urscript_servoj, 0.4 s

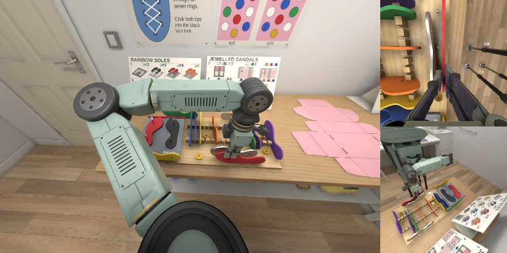R joints -47 108 70 133 63 91 0, 515 -135 85, -1 0 -100, -100 0 1, 5. Torso joints 584. Base. Head 3 45. Camera 237 4 497, 71 4 -71, 5 -100 0
servoj([-0.8181, 1.8881, 1.2251, 2.3174, 1.1000, 1.5969, 0.0073])
rq_move(243)
set_torso([0.584])
set_base([0.000, 0.000, 0.0000])
set_head([0.0508, 0.7850])

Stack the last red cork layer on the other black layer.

servoj([-0.8203, 1.9440, 1.1015, 2.2296, 0.9828, 1.6823, 0.0350])
rq_move(255)
set_base([0.000, 0.000, 0.0002])
